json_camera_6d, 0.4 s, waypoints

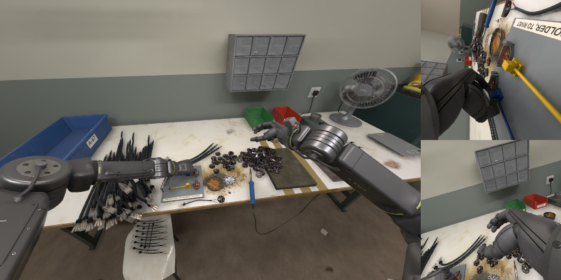R 157 -19 495, -76 23 61, 38 -61 69, 39, tips 13 14 104, 20 65 105, 5 66 105, -8 34 56, -17 33 50. L -112 160 709, -4 32 95, -97 20 -11, 4, tips 14 -26 91, 15 -48 92, 6 -38 52, -8 -36 47, -18 -35 42. Base. Head -8 38. Camera 587, 0 -79 -62
{"right": {"position": [0.157, -0.019, 0.495], "rotation": [-0.535, -0.756, -0.377, 0.376, -0.613, 0.694], "gripper": 0.039, "thumb": [0.013, 0.014, 0.104], "index": [0.020, 0.065, 0.105], "middle": [0.005, 0.066, 0.105], "ring": [-0.008, 0.034, 0.056], "little": [-0.017, 0.033, 0.050]}, "left": {"position": [-0.112, 0.160, 0.709], "rotation": [0.225, 0.925, -0.305, -0.973, 0.200, -0.111], "gripper": 0.004, "thumb": [0.014, -0.026, 0.091], "index": [0.015, -0.048, 0.092], "middle": [0.006, -0.038, 0.052], "ring": [-0.008, -0.036, 0.047], "little": [-0.018, -0.035, 0.042]}, "base": [0.000, 0.000, 0.000], "head": [-0.138, 0.661]}

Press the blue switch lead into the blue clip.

{"right": {"position": [0.157, -0.019, 0.495], "rotation": [-0.536, -0.755, -0.377, 0.376, -0.614, 0.694], "gripper": 0.039, "thumb": [0.013, 0.013, 0.104], "index": [0.020, 0.065, 0.105], "middle": [0.005, 0.066, 0.105], "ring": [-0.008, 0.034, 0.056], "little": [-0.017, 0.033, 0.050]}, "left": {"position": [-0.113, 0.154, 0.704], "rotation": [0.225, 0.926, -0.304, -0.973, 0.200, -0.112], "gripper": 0.009, "thumb": [0.014, -0.023, 0.091], "index": [0.015, -0.050, 0.092], "middle": [0.006, -0.038, 0.052], "ring": [-0.008, -0.036, 0.046], "little": [-0.018, -0.035, 0.043]}, "base": [0.000, 0.000, 0.000], "head": [-0.137, 0.661]}
